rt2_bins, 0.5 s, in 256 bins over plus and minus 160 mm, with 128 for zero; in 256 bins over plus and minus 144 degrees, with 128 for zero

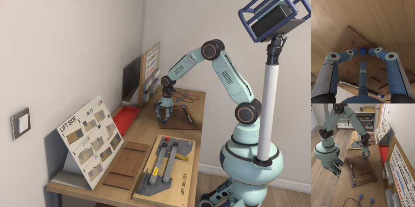R 436 -183 45, 0 0 -100, 41 -91 0, 31, tips 0 -23 146, 21 12 147, -20 12 146. Base. Camera 247 1396 784, 15 -91 -38, -98 -20 9

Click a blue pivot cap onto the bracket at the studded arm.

0 128 129 121 128 128 128 199 128 128 128 128 128 128 128 128 128 128 128 128
